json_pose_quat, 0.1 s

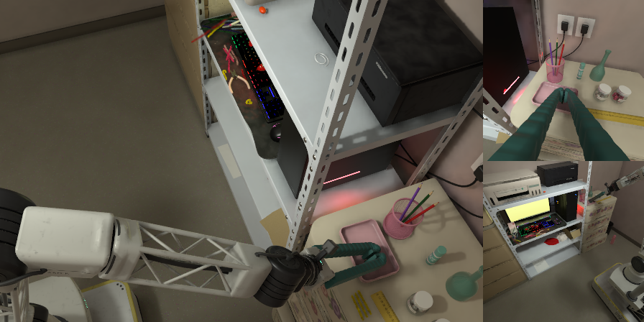R 1015 -183 969, 76 8 -64, 10 -99 0, 0. Camera 521 -456 2138, 20 48 -85, 94 -35 2
{"arm": {"position": [1.015, -0.183, 0.969], "rotation": [0.021, -0.905, -0.046, -0.422], "gripper": 0.000}}

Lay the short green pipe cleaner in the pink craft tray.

{"arm": {"position": [1.018, -0.183, 0.965]}}
